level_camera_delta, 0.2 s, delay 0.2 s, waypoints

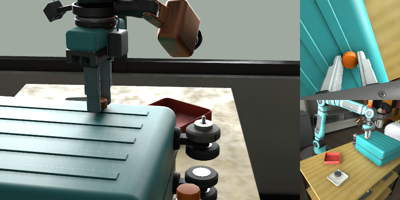R -80 276 734, -1 100 0, 34 0 94, 26. Camera 463, 0 35 94, 100 0 0

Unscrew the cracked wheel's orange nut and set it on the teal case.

R500502500499499499515
